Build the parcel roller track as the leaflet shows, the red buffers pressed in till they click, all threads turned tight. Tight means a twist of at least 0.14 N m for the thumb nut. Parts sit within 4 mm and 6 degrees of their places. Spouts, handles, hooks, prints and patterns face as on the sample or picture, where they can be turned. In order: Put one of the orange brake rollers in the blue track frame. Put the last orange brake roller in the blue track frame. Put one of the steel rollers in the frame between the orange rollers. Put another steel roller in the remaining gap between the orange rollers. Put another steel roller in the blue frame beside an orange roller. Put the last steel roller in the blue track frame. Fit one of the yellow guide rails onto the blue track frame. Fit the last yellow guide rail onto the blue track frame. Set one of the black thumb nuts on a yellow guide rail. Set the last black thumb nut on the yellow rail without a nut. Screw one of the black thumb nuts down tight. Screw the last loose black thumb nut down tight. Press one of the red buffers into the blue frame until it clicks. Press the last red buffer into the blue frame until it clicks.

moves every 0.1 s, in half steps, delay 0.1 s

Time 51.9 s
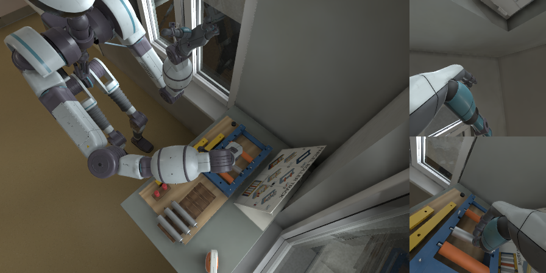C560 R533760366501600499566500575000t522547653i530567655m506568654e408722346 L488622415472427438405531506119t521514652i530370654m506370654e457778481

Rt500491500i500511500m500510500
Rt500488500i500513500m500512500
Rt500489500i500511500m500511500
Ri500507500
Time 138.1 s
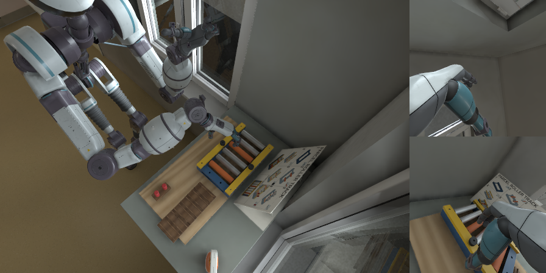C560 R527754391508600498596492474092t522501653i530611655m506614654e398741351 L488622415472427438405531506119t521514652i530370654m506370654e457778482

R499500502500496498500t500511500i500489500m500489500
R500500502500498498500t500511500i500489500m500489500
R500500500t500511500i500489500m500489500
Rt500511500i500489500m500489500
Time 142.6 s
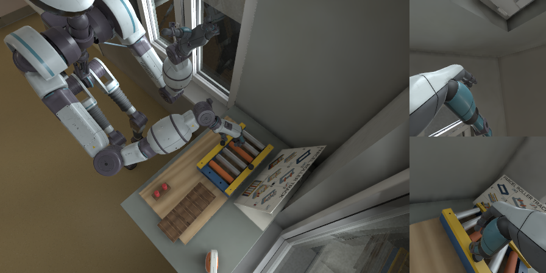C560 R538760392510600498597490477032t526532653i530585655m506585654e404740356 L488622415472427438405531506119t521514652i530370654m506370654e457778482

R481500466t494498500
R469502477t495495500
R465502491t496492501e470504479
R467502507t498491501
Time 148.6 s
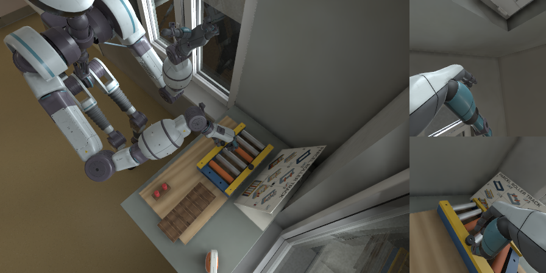C560 R528760388510599498597489477035t520530653i530585655m506585654e396743351 L488622415472427438405531506119t521514652i530370654m506370654e457778482

R517500533e522494515
R529500524
R535500509t501502500
R538502496
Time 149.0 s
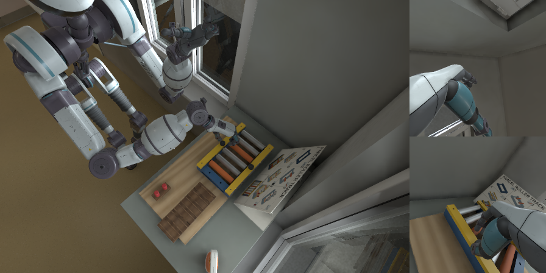C560 R532760394510599498597490477035t522529654i530585655m506585654e401742355 L488622415472427438405531506119t521514652i530370654m506370654e457778482

R534500481
R523500467t499503499
R510500460
R495500458t496501499
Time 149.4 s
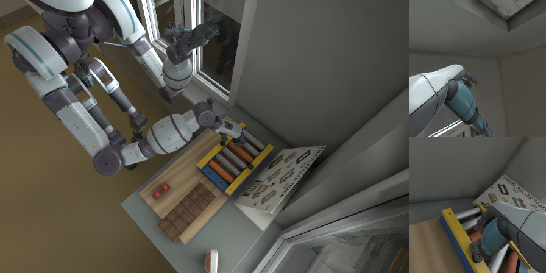C560 R538760391510600498597490477031t525533653i530585655m506585654e404740355 L488622415472427438405531506119t521514652i530370654m506370654e457778482

R480498462t495498500
R466500474
R460500490t497494501
R463500508e471508483
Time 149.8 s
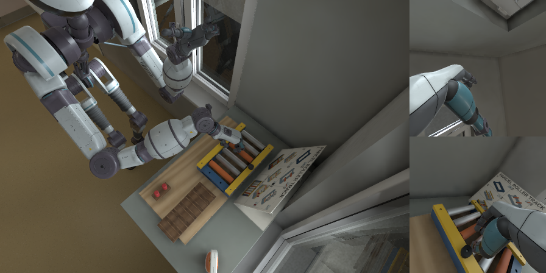C560 R534760384510599498597490477030t520534652i530585655m506585654e398741351 L488622415472427438405531506119t521514652i530370654m506370654e457778482

R468502521t500496501e481508489
R479502530t501498501e492508500
R491502535t502499501e503508510
R507498535t502501500e516502514
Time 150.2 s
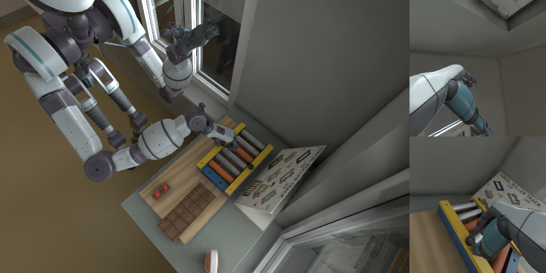C560 R528760387510599498597489477035t519530653i530585655m506585654e396742350 L488622415472427438405531506119t521514652i530370654m506370654e457778482

R517500533
R529500524
R536500511t501502500
R538500494
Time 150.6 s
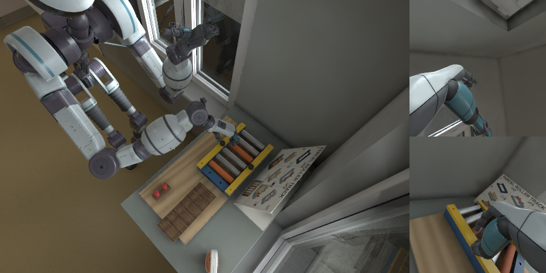C560 R531760394510599498597490477035t521530653i530585655m506585654e400743354 L488622415472427438405531506119t521514652i530370654m506370654e457778481

R534500481t500503499
R523500467
R510500460
R495500458t496500500
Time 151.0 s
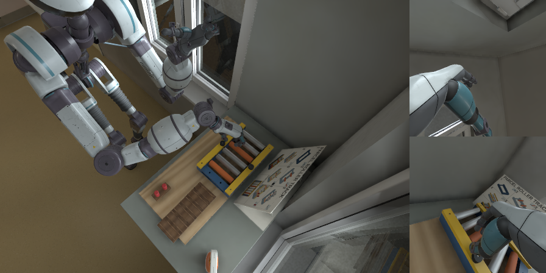C560 R538760392509600498597490477032t525532653i530585655m506585654e404740356 L488622415472427438405531506119t521514652i530370654m506370654e457778481

R480498462t495498500
R467500476
R460500490t496495501e465504476
R460500506t499496501
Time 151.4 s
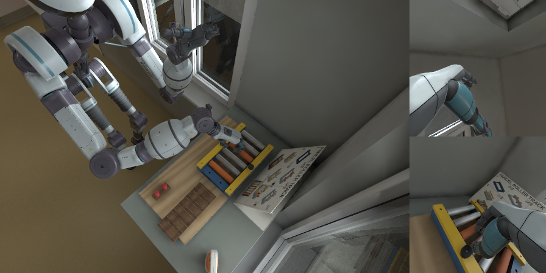C560 R535760384510599498597490477030t520534652i530585655m506585654e400741352 L488622415472427438405531506119t521514652i530370654m506370654e457778482

R463502518t501496501
R472504534t502499500
R480504542t502500500
R492506531
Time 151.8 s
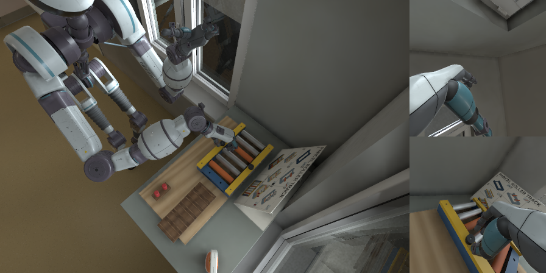C560 R527760388510599498597489477034t520530653i530585655m506585654e395743351 L488622415472427438405531506119t521514652i530370654m506370654e457778482

R497510513
R500508500
hold
hold
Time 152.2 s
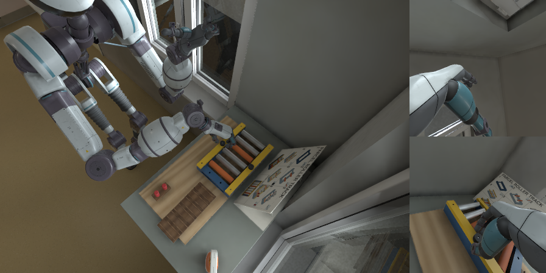C560 R527762391510599498597490477034t521531653i530585655m506585654e395744352 L488622415472427438405531506119t521514652i530370654m506370654e457778482

hold
Rt500502500i500498500m500499500
Rt500505500i500495500m500495500
Ri500495500
Rt500504500i500495500m500495500
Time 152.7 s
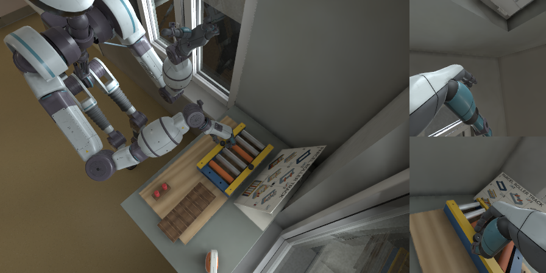C560 R527762391510599498597490477028t521534653i530582655m506582654e395744352 L488622415472427438405531506119t521514652i530370654m506370654e457778482

Rt500504500i500495500m500495500
Rt500504500i500495500m500495500
Rt500504500i500499500m500498500
Rt500502499i500497499
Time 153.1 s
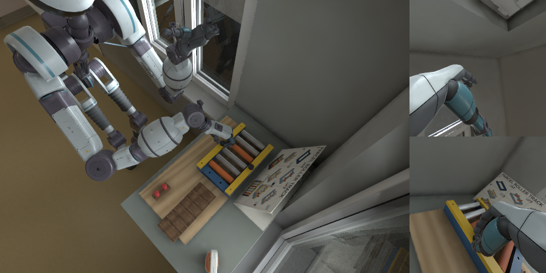C560 R527762391510599498597490477019t521538653i530577655m506577655e395744352 L488622415472427438405531506119t521514652i530370654m506370654e457778482

Rt501510497i500492497m500497498
Rt502517495i500487496m500494497
R500502500500502500500t502519494i500486495m500493497
R500500500500512500500
R500500500500522500500i499487496m501493498
R500500502500528500500
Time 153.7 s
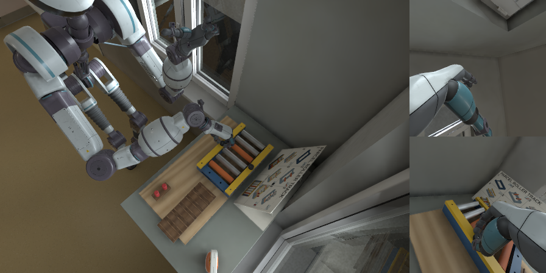C560 R527762391510599497595490472016t522540653i531576654m505576654e396745352 L488622415472427438405531506119t521514652i530370654m506370654e457778482

R500500502500530500500
R500500502498530500500e520504520
R500500502498530500500
R502500501498530500500
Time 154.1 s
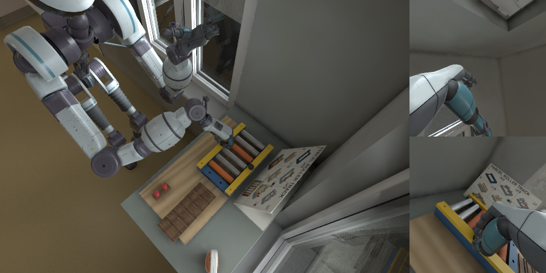C560 R527762391509599495586490451016t522540652i530576655m506576655e400747358 L488622415472427438405531506119t521514652i530370654m506370654e457778482

R500500500498530500500
R500500502498530500500
R500500500500530500500
R500500500500528500500
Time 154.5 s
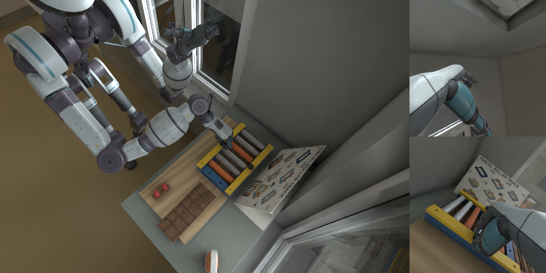C560 R527762391508599493576490436016t522540652i530576655m506576655e403748362 L488622415472427438405531506119t521514652i530370654m506370654e457778482

R500500500498528500500e524498523
R500500502498530500500
R500500500498530500500
R500500500500530500500
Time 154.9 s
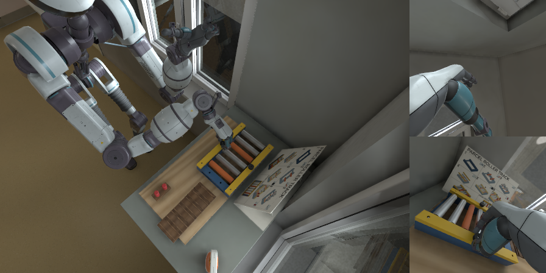C560 R527762391507599492559490420016t522540652i530576655m506576655e409748369 L488622415472427438405531506119t521514652i530370654m506370654e457778481

R500500500498528500500
R500500500498518500500
hold
R500500500500502500500
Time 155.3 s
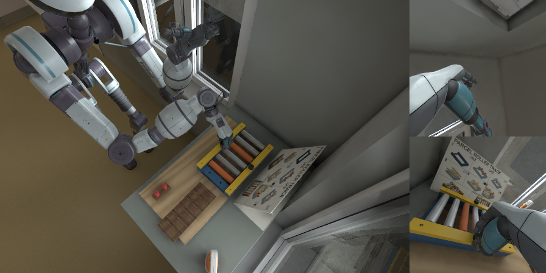C560 R527762391505599491548489413016t521540652i530576655m506576655e412748372 L488622415472427438405531506119t521514652i530370654m506370654e457778481

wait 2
Rt501509498i500493498m500496499
R498498500t501500500i500500501m500499500
Rt500499500i500501500m500501500
R500496500
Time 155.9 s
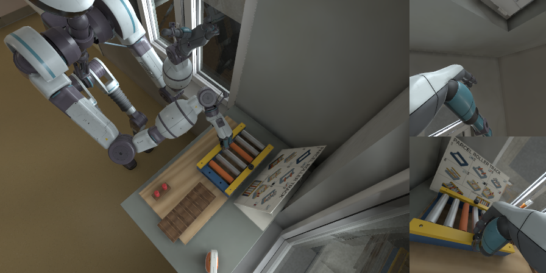C560 R527762391505599491548489413018t521539653i531577655m506577655e412748373 L488622415472427438405531506119t521514652i530370654m506370654e457778482

Rt500500499i500500499m500501499
R500496500500498500500t500499500i500501500
R498496500500484500500t500495500i500505500m500505500
R498498499500470500500t500493500i499509499m500507500e475496465
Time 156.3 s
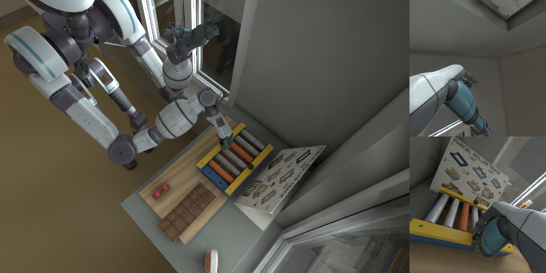C560 R527761391505599491548489413021t521537652i531578655m506579655e413748373 L488622415472427438405531506119t521514652i530370654m506370654e457778482

R498500499500462500500t500495500i499506499
R498500499502460500500i500503500
R498500500502460500500
R498500499502460500500
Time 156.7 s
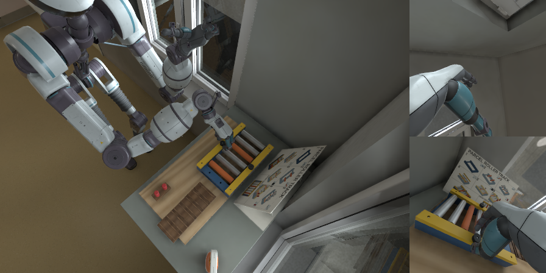C560 R527761391507599492567489427034t521531653i530586654m506585655e407747366 L488622415472427438405531506119t521514652i530370654m506370654e457778482

R498500500502460500500t500500501i500499500e469492460
R498500499502460500500
R500498498502460500500
R500500498502460500500
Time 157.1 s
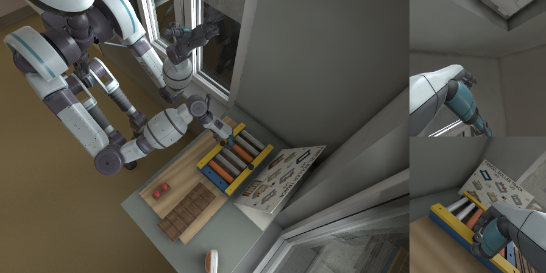C560 R527761391509599494587489451034t521531653i530585655m506585655e400746357 L488622415472427438405531506119t521514652i530370654m506370654e457778482

R500502498502460500500
R498506499502464500500
R498504499502476500500
hold
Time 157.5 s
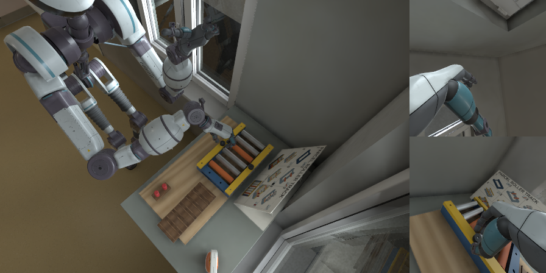C560 R527761391510599497596490473034t521531654i530585654m506585655e396745353 L488622415472427438405531506119t521514652i530370654m506370654e457778482

hold
hold
hold
Rt500505500i500497500m500496500
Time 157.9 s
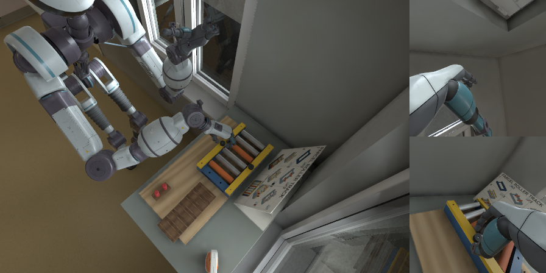C560 R527761391510599498597490477034t521531654i530585654m506585655e395745352 L488622415472427438405531506119t521514652i530370654m506370654e457778482

Rt500506500i500495500m500495500
Rt500506500m500495500
Rt500505500i500495500m500495500
Rt500505500i500495500m500495500
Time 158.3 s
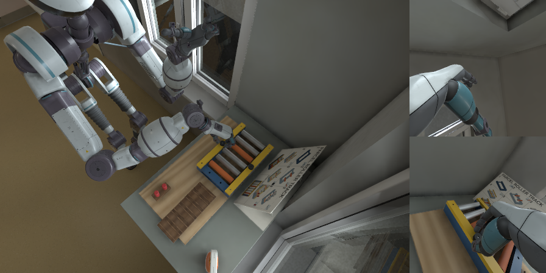C560 R527761391510599498597490477023t521537654i530580655m506580655e395745352 L488622415472427438405531506119t521514652i530370654m506370654e457778482

Rt500505500i500495500m500495500
Rt500504498i500498499m500499499
R500502500t501512496i499494498m500497498
Rt502519493i499489496m500494497
Rt501514496i499492497m500495498
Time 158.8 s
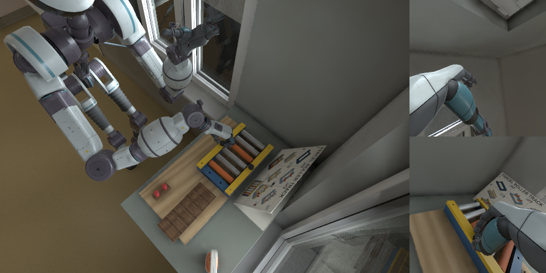C560 R527762391510599498597490477018t522540653i530578654m506578655e395745352 L488622415472427438405531506119t521514652i530370654m506370654e457778482

R502500500500506500500
R502500500500518500500
R502500500500526500500e514504515
R502500500498530500500t501514496m501495498
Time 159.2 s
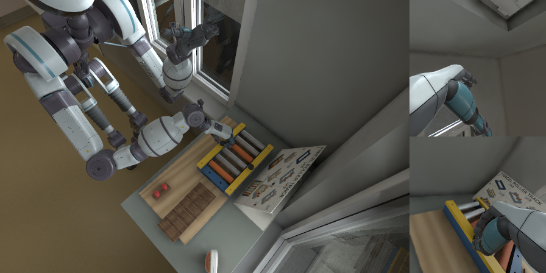C560 R527762392510599498595490470017t521541653i530577654m505578654e397746354 L488622415472427438405531506119t521514652i530370654m506370654e457778482

R502500500498530500500t502513496i500493498
R502500500498530500500t502514496
R502500500500530500500
R500500498500530500500t503516495i499492498m500494498
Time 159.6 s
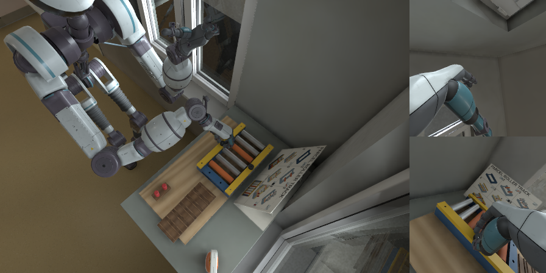C560 R527762392509599495586490451017t520540653i530576654m506578654e401747359 L488622415472427438405531506119t521514652i530370654m506370654e457778482

R500500498498526500500t504518494i499490497
R500500498498518500500t504519494m500493497
R500500498498512500500
R500500498500510500500
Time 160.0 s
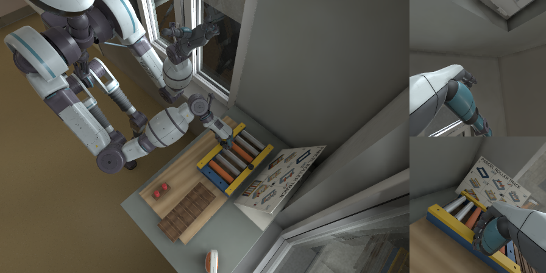C560 R527762392508599494578490439016t520541653i530576654m505578654e403748362 L488622415472427438405531506119t521514652i530370654m506370654e457778482

R500500498500510500500
R500500498500512500500
R500500498498512500500e509494504
R500500498498510500500
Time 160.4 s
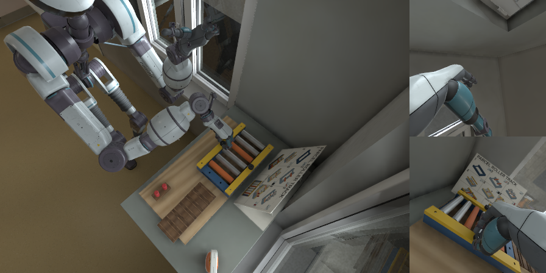C560 R527762392508599494573490432016t520541653i530576654m505578654e405748364 L488622415472427438405531506119t521514652i530370654m506370654e457778482

R500500498500510500500
R500500498500510500500
R500500498500510500500
R500500498498510500500
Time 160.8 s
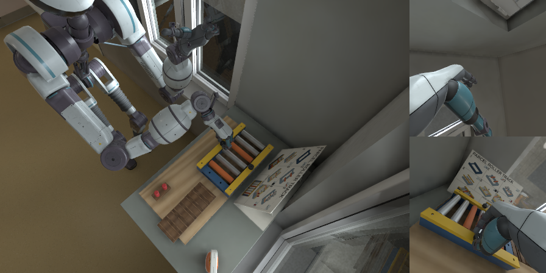C560 R527762392508599493568490428016t520541653i530576654m505578654e407748365 L488622415472427438405531506119t521514652i530370654m506370654e457778482

R499500496498514500500
R499500496500522500500
R499500496500528500500
R500500498500530500500t506519494
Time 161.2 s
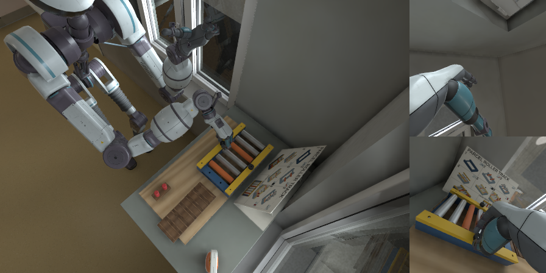C560 R527762392507599492561489422016t520541653i530576654m505578654e409748368 L488622415472427438405531506119t521514652i530370654m506370654e457778482

R500500498498524500500
R500500498499514502500
hold
R497500497
